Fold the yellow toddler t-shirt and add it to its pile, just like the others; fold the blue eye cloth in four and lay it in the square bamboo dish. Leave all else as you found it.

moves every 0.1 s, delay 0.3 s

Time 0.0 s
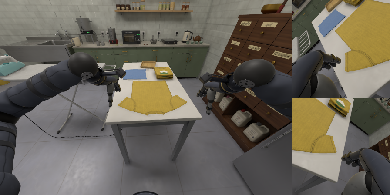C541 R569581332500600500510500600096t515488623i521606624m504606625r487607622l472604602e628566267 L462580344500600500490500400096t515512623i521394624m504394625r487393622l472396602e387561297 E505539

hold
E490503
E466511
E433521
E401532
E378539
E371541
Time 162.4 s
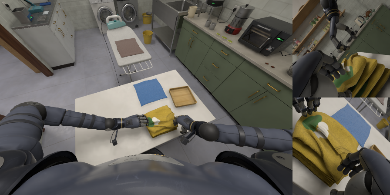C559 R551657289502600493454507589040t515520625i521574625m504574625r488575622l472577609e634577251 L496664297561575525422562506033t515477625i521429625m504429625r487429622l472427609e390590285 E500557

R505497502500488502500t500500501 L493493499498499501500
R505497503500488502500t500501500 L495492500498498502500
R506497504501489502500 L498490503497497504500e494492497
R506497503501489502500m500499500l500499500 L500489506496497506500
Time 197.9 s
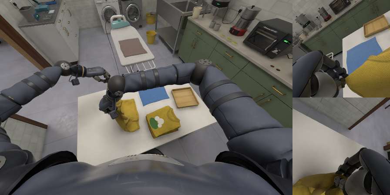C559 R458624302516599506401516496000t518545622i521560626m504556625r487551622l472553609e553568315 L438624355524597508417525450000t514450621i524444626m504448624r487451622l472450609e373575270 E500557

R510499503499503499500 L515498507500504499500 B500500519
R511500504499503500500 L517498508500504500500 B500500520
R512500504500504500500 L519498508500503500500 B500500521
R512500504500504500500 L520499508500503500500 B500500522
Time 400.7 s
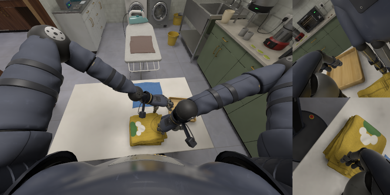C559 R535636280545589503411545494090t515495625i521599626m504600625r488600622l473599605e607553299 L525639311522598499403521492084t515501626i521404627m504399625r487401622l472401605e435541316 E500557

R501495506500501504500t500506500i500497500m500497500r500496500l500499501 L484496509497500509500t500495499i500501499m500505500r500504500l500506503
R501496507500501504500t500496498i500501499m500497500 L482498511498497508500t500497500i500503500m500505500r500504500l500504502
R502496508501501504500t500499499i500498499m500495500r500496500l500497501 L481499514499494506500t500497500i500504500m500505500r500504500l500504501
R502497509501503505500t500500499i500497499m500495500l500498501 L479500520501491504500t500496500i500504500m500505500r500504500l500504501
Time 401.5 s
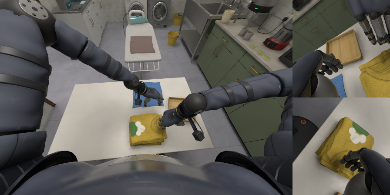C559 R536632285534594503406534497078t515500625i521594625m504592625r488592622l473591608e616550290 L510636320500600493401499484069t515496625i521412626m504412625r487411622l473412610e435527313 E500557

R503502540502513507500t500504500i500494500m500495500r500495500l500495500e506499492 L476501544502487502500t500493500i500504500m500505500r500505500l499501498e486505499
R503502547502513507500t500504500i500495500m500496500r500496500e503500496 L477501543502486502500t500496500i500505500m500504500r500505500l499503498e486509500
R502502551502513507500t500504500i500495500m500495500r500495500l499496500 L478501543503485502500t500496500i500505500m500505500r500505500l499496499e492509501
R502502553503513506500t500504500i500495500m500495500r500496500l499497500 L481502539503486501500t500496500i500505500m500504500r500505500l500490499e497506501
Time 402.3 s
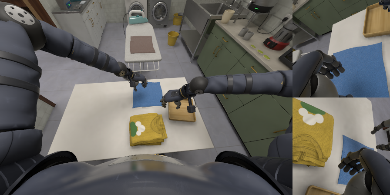C559 R538633317516599499406516532055t515510625i521580625m504580625r488581622l472582609e621551285 L490637354498600499416497446046t515485625i521423626m504424625r488423622l472412610e425531312 E500557

R499503543502513504500t500505500i500497500m500497500r500497500l500497500 L490502524501488500500t500497500i500502500r500502500l500501500e504507503
R498503541502513502500t500505500 L491502522501489500500t500497500i500502500l500509500e504505502
R497505539501513502500t500505500i500498500m500498500r500498500l500498500 L491503521500489499500t500494499i500504499m500503499r500502500l500513499e502508502
R496505537501513501500t500505499i500497500m500498500 L491503521500489499500t499499500i501500500m500501500l499509499e499511502
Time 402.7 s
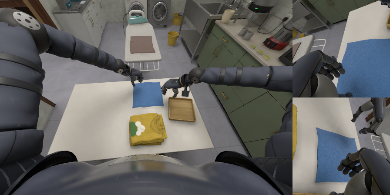C559 R538635339507600499413506549044t515515625i521574625m504574625r488575622l472577609e618553289 L485638366497600499427497431039t516481625i521427626m504427625r488426622l473412609e425533313 E500557

R495505536501512501500t500510498i500494499m500496499r500498500l500499500 L492504519501489500500i501500500l499496499e497514502
R494506535501512501500t500502500i500499500m500499500l500499500 L493504517501490500500t500502500l500502500e498513502
R493506534501511501500t500504500i500498500m500499500l500498500 L493504516501490499500r500501500l500504500e497515502
R493506533501511501500t500497501i500502501l500499500 L494503515501491499500t500499500m500501500e498514502
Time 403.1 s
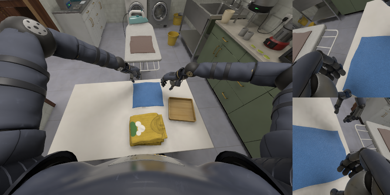C559 R537637356504600499424503565036t515521624i521571625m504572625r488573622l472575609e611555296 L481639375498600499440498420030t515475624i521431625m504430625r488428622l473425609e426537314 E500557

R493507531501511500500t500498500i500501500r500499500l500499500 L495505513500491500500t500501500m499500500r500501500l500502500e501513502
R493506529501510500500 L497504511500491500500t500496500i499502500m500501500l500501500e501511501
R493506527501509501500t499500500i500499500r500498500l500499500 L498504510501492500500t500499500i500501500m500501500r500501500l500502500e501511501
R494506525501508501500t500505500i500497500m500499500r500499500 L498503509501493500500t500496500i500502500l500501500e501510501
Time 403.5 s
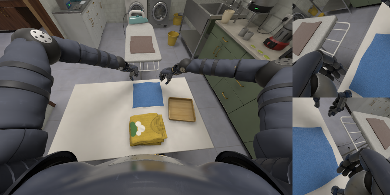C559 R535639371502600499436502577029t515526624i521569625m504570625r488571622l472573609e602558302 L478641382499600500452499412032t515477624i521430625m504429625r488429622l472427609e425544314 E500557

R494505523501508501500t500501500i500499500r500499500l500499500 L499503507500493500500t500501500i500501500l500501500e502509501
R494505520500507500500t500503500i500498500m500499500 L499503506500494499500t499500500m500501500e501509501
R494504519500507500500t500499500i501500500m500501500l500499500 L499503505500495499500t499500500m499500500r500501500e501508501
R495504517501506500500i500501500m500499500 L499502505501495500500m500501500e501508501
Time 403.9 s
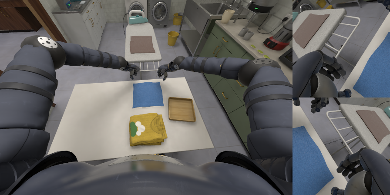C559 R532642383501600500447501585029t515525624i521569625m504570625r488570622l472572609e593562307 L477643387499600500464500407029t515475624i521431625m504430625r488430622l472428609e425548315 E500557

R496505513501505500500i500501500 L500503502500496500500e499508500
Lt501500500e499505501
R500499502 L500500501500499500500
R501499500
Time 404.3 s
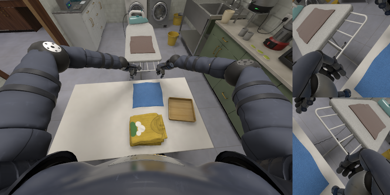C559 R529644391500600499456501590028t515526624i521568625m504569625r488569622l472571609e584565311 L477644389500600500472500404028t514475624i521432625m504431625r488431622l472429609e426552315 E500557

hold
R500501500
R500505500e500506500 L500505499e500505500
R500513500e500514500 L500513499e500513500
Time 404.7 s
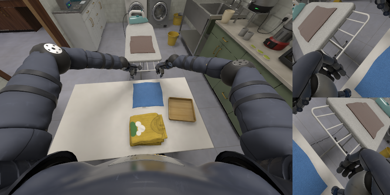C559 R529645393500600500458500591028t515526624i521568625m504568625r488569622l472571609e582566311 L477645390500600500474500403027t515474624i521432625m504432625r488431622l472429609e425553315 E500557

R500521500e500520500 L500521500e500521500
R500526500e499524500 L500525501e501525500
R500524500e499523500 L500525500e501524500
R500521500e500520500 L500521500e500520500
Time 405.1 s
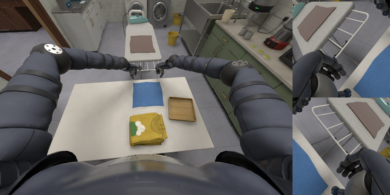C559 R529645393500600500458500591028t515526624i521568625m504568625r488569622l472571609e582566311 L477645390500600500474500404027t515474624i521432625m504432625r488431622l472429609e425553315 E500557

R500519499e500520500 L500518500e500520500
R500516499e501518500 L500515499e499517500
R500509500e502512500 L500509500e499511500
L500503500
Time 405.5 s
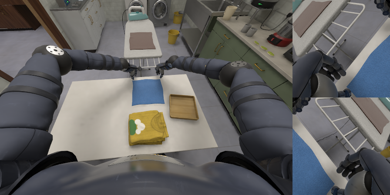C559 R529647393500600500458500591028t515526624i521568625m504568625r488569622l472571609e582567311 L477646390500600500474500404027t515474624i521432625m504432625r488431622l472429609e426555315 E500557

hold
hold
hold
R500505499500501501500 L500505500
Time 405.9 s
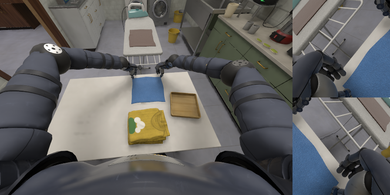C559 R529645393500600500458500591028t515526624i521568625m504568625r488569622l472571609e582566311 L477644390500600500474500404027t515474624i521432625m504432625r488431622l472429609e425553315 E500557

R499509499500502501500 L500509500501499500500e498510499
R499512499501502501500 L500512500501497499500e497516499
R499512499501503501500 L499513500501496499500e499514499
R500513499501504502500 L499513500502496499500e499516499
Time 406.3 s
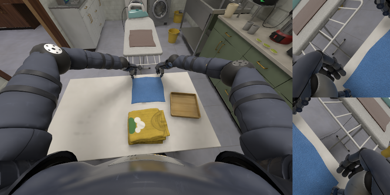C559 R529645393500600500459500591028t515526624i521568625m504568625r488569622l472571609e582566311 L477645390500600500474500404027t515474624i521432625m504432625r488431622l472429609e425554315 E500557

R499513499501503502500 L500513499502497499500e498515498
R500512499501502501500 L499512500501498499500e498515498
R500510500 L500510500e499513498
R500507500 L499508500
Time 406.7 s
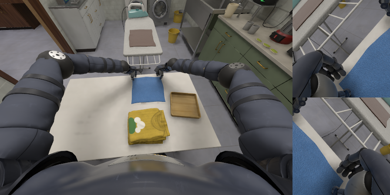C559 R528650393498600501463498593028t515526624i521568625m504568625r488569622l472571609e582569311 L477650390502600502478502402027t515474624i521432625m504432625r488431622l472429609e425560315 E500557

R500506500 L500506500
R500506499 L500505500
R500506500 L500506500
Rt501501500i500499500r500494500l500494500 Li500499500
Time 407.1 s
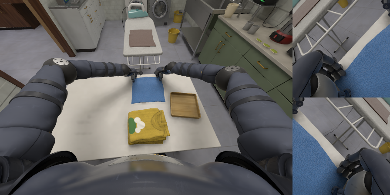C559 R528655393497600502465497593028t515525624i521568625m504568625r488569622l472571609e580572311 L477655390502600503480503402027t515474624i521432625m504432625r488431622l472429609e424565314 E500557

Rt501505499i500497499m500499500
Rt501506499 Lt500501501
hold
Ri500499500
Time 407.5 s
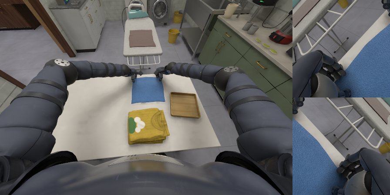C559 R528655393497600503465496593027t514526624i521568625m504568625r488568622l472570609e580572311 L477655391502600503480504402027t515474624i521432625m504432625r488431622l472429609e424566315 E500557

Rt500501500
Rt500499501r500499500 Lt500502500
Rt500502500i500498500m500498500l500499500 Lt500498500i500501500r500506500l500506500
R501504500t501504500i500497500 L499504500t500493499i500503500m500502500
R501503499t501509498i500495499m500497499r500499500l500498500 L499504499t501487497i500506499m500503499
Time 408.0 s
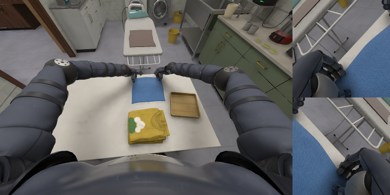C559 R528655393497600503465496593021t515531623i521566624m504567625r488563622l472565609e580572311 L477655390502600503480503402027t515474624i521432625m504432625r488431622l472429609e425566315 E500557

R501503499t501509498i500495499m500496499r500498500 Lt502482495i500509498m500505499l501502500
Rt500505499l501498500 Lt501487496m500504499r500502500l500502500
Rt499500500i500499500m500498500r500498500l501498500 L499502499t500496499i500504499l500502500
Rt499497502r500498500 Lt499503501i500501500r500502500l500503500
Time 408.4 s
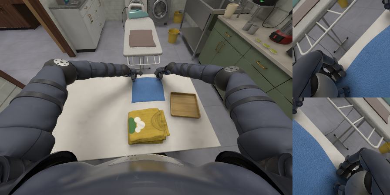C559 R528655393497600503465496593012t516536622i521562624m504565624r488562622l472564609e580572311 L477655390502600503480503402015t515465623i521436625m504434625r488437622l472434609e424566314 E500557

Rt499495502i500501501m500500501l500498500 Lt499505502i500499500r500502500
Rt499497501 Lt499505502m500500501
R501503499t499497501i500500501m500499501r500498500l500498500 L500502499
R502503498t499500500i500498500m500498500 Lt500499500i500502500m500501500l500501500
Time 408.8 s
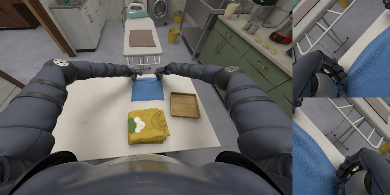C559 R528655393497600503465496593009t516538622i521561624m504563624r488559622l473562609e581572311 L477655390502600503480504402006t516459621i521439624m504437624r488439622l472437610e424566314 E500557

L500502499t501496499i499503500m500502500r500501500
Rt500505499i500495499m500496499r500499500l500499500 L499502498t501491497i499506499m500503499
R502503498t500505499 L499502498t501489496i499507498m500504499l500501500
Rr500499500l500499500 Lt501492497r500501500
Rm500497499r500498500l500498500 Lt501494498i500505499m500502500l500501500
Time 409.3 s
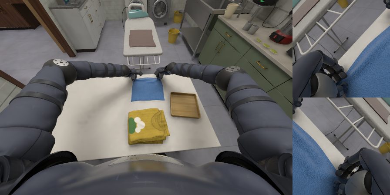C559 R528655392497600503465496593009t516537623i521561625m504562625r488557622l473559609e581572311 L477655389502600503480504402006t516460622i521439624m504438624r488441622l472439609e424566314 E500557

Rt499500500m500498500 Lt500496499r500502500l500501500
R501503499t500503500i499496499m500497500 Lt501493498i500506499m500502500l500501500
Rt500503499 L499502499l500502500
R502503498t500509497i499493498m500496499r500499500l500499500 Lt501488495i500509497m500503499r500501500
Ri500492497r500498500 L499503498m500503499r500502500l500502500
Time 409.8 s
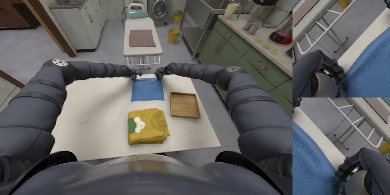C559 R529655392496600503464496593004t516540622i521559625m504559625r488555622l473557609e581572310 L477655389503600503480504402002t516457621i521441624m504441624r488442622l472440609e423566314 E500557

R502504498t501514495i500490497m500495498l500499500 Lt501485493i499512496m500504499
Rt501514494i500489496m500495498l500499500 L500502498t501484493m500504499
R502503498t502519491i499486494m500493497 Lt502481491i499514495m500505498
Rt502520490i499485494l500499500 L499503498t502480490r500501500l500501500
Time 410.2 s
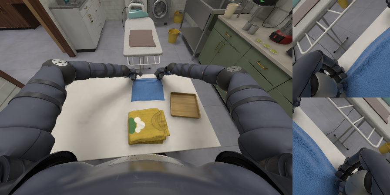C559 R528655392496600503464496593002t516542622i521558625m504558625r488554622l473556609e582572310 L476655389503600503480504402000t516457622i521441625m504443624r488444622l472442609e423566314 E500557

R502504498t502520490m500493497 Lt502480490i499515494m500505498
Rt502520490i499484494r500499500l500499500
Lt502480490
Li500516494
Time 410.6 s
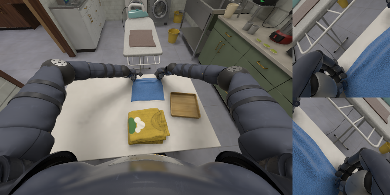C559 R529655391496600503464496593000t516543622i521558625m504556624r488553622l472555609e582572310 L477655388503600503480504402000t516456622i521441625m504444624r488445622l472443609e422566314 E500557

Rt502520490l500499500 Lr500501500l500501500
Rm501493497
hold
Rr500499500
Lt502480490
R502502499 L500501499m501505498
R502500498500500500500 L500499498500500500500
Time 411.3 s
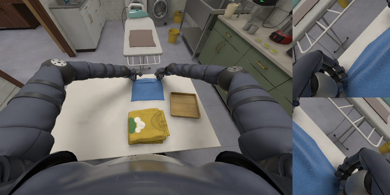C559 R529655391497600503464496593000t516544621i522558625m504556624r488552622l472553609e582572310 L476655388503600503480504402000t517456622i522441625m504445623r488447622l472445609e422566314 E500557

R501498497501500500500i498484493 L500497498501500500500
R501495496 L500494497502500501500t501479490
R501493495502500500500 L500492496502500501500
R501491495i498484494e508492499 L500491495502500500500
R500491494502500500500 L500491494502500500500
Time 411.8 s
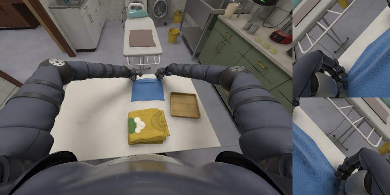C559 R529654390496600504464495593000t516544621i522558625m504555624r488551622l472553609e584571309 L476654387502600504480505402000t517456622i523441625m504445624r488447622l472445609e421565313 E500557

R500490493503500500500 L500491493502500500500
R501490492503500500500t503521490i499483493 L500490493503500500500i497517494
R501490492503500500500 L500489492504500500500e490495497
R500489491504500501500 L501489491504500500500r500501500l500501500e491494497
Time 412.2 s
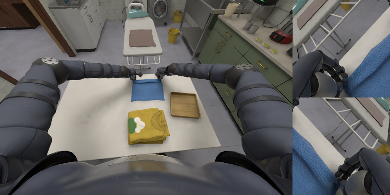C559 R529650388497600507464492593000t515544621i521557625m504555624r488551622l472553609e587568309 L476650385502600507480508402000t517455622i523441625m504445624r488447622l472445609e418563312 E500557

R500489490505500501500 L500489490505500501500m500506498
R500489489505501500500m500493497l500499500 L501489490505500501500
R500490487505500500500 L501490488505500500500t503479489
R500490487505500501500 L500490488505500500500t503478489i500518493
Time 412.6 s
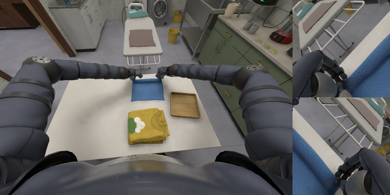C559 R529646384496599513465487593000t516544622i521557625m504555624r488551622l472553609e593568306 L476646382502599513480513403000t516455622i520441625m504445624r488447622l472445609e414561311 E500557

R500492487506500501500 L500492487505500501500
R500493486506500501500r500499500 L501493486506500501500r500501500
R501494485506500501500e513505490 L501494486507500501500l501501500
R501494484507500501500 L501494485507500500500e493503496
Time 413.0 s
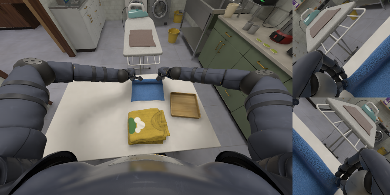C559 R529641379495598521465479591000t516545622i521557625m504555624r488551622l472553609e599569302 L476641377501598521480521404000t516456622i522441626m504445624r488448622l472446609e409561309 E500557

R500495484507500500500 L501494485507500500500
R500496484507500500500 L500496485507500501500
R500498485507500501500 L500498485506500501500
R501500485506500501500 L501500486506500501500
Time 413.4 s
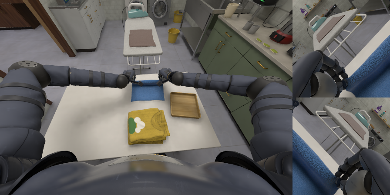C559 R529638373494595531466469589000t516545622i521557625m504555624r488550622l472553609e605572298 L477638371500595531480531407000t517455622i523441626m504445624r488449622l473447609e405562307 E500557

R500501486506500501500 L501501487506500501500
R500502487506500500500 L500503487506500500500
R500504488505500500500 L500504488505500500500e499507498
R500505489505500501500 L500505489505500500500
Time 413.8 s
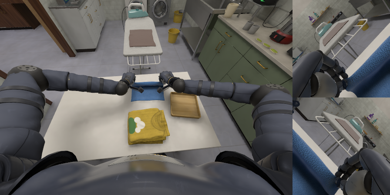C559 R530637367494592540466461585000t516545621i521557625m504555625r488550622l472553609e609577293 L477637365499592540480539410000t517455622i523441626m504445624r488449622l473447609e403565305 E500557

R500506490505500501500 L501506490505500501500
R500506490504500500500e502506495 L501506490504500501500
R500505491503500500500 L501505491503500500500
R500505493503500500500 L500505493503500500500
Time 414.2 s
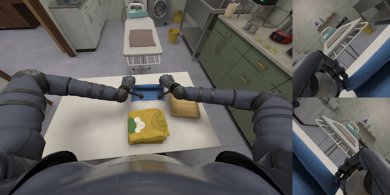C559 R530639362493588547466453582000t516545621i521557625m504555625r488550622l472553609e611581289 L477639360499588547480546414000t517455622i523441626m504445624r488449622l473447609e402569304 E500557

R500506493503500501500 L500505494503500500500
L500504496
R500502498 L500502498501500500500
hold
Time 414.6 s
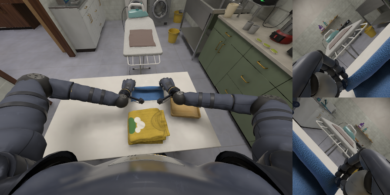C559 R529641359493585552466449579000t516545621i521557625m504555625r488550622l472553609e612584286 L477641357498585552480551416000t517455622i523441626m504445625r488449622l473447609e402573303 E500557

hold
hold
hold
hold
hold
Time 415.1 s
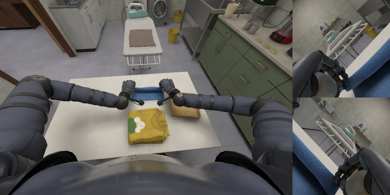C559 R529642358492585552467448579000t516545621i521557625m504555625r488550622l472553609e612586285 L477642356498585553480552417000t517455622i523441626m504445625r488449622l473447609e402574303 E500557

hold
R500501499 L500501499
R500502498 L500503499499500500500
R500504498499501500500 L500504498499500499500
R500505498498501501500 L500505498498499499500
R500506497498500501500 L500506497498499499500
R501506497498500501500 L500506497498500498500
R501507497497501501500 L500506497498500498500e500500500
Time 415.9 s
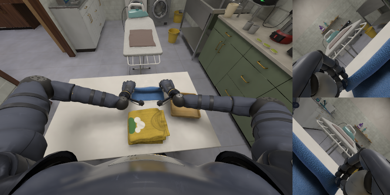C559 R529643358493585552467449580000t516545621i521557625m504555625r488550622l472553609e612586285 L477643356499585552480551416000t517455622i523441626m504445625r488449622l473447609e402575303 E500557

R500506497497501502500 L499506497498499498500
R499506497 L500506497
R500506497498500501500 L500507498498500499500
R500506497498500501500 L500506498498500499500
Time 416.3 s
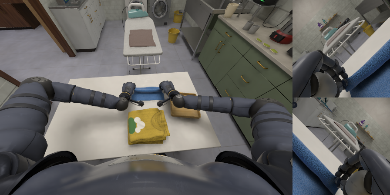C559 R530646356492587548469452582000t516545621i521557625m504555625r488550622l472553609e612587285 L477646355501587549482549414000t517455622i523441626m504445625r488449622l473447609e402576302 E500557

R500505497498500501500 L499505498498499498500
R500504497 L500504498
R500503498499501501500 L500503498499500499500
R500502499
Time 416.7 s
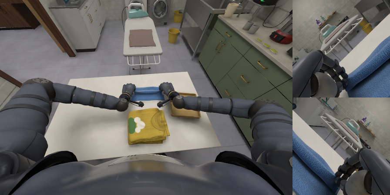C559 R529648355490588546470453583000t516545621i521557625m504555625r488550622l472553609e612588284 L477648354502588547484547413000t517455622i523441626m504445625r488449622l473447609e402577302 E500557

R500500500499500500500
R500500500 L500500500
hold
hold
